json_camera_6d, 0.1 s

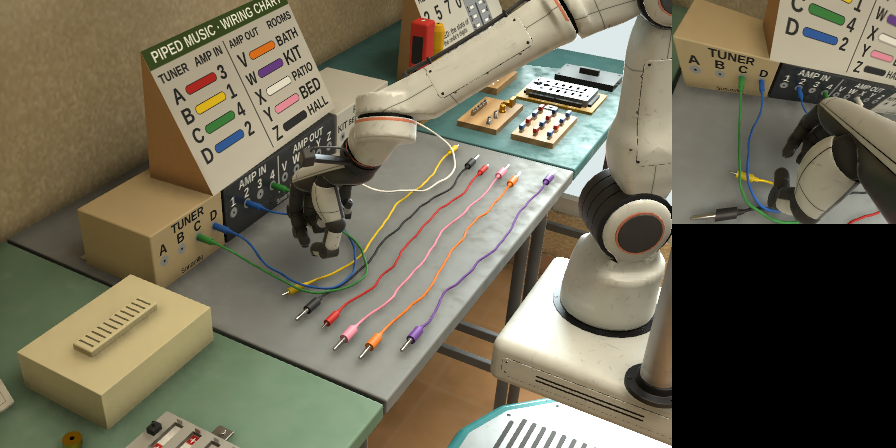R -40 45 1367, -10 93 35, -49 -36 79, 7, tips 24 46 155, 25 87 156, 9 62 105, -14 57 94, -30 56 85. Base. Camera 800, 0 -85 -52
{"arm": {"position": [-0.040, 0.045, 1.367], "rotation": [-0.865, 0.094, -0.493, -0.492, -0.357, 0.794], "gripper": 0.007, "thumb": [0.024, 0.046, 0.155], "index": [0.025, 0.087, 0.156], "middle": [0.009, 0.062, 0.105], "ring": [-0.014, 0.057, 0.094], "little": [-0.030, 0.056, 0.085]}, "base": [0.000, 0.000, 0.000]}

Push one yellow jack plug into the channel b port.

{"arm": {"position": [-0.042, 0.066, 1.351], "rotation": [-0.817, 0.128, -0.562, -0.571, -0.309, 0.760], "gripper": 0.007, "thumb": [0.025, 0.046, 0.155], "index": [0.025, 0.087, 0.156], "middle": [0.009, 0.062, 0.105], "ring": [-0.014, 0.057, 0.093], "little": [-0.030, 0.056, 0.085]}, "base": [0.000, 0.000, 0.000]}
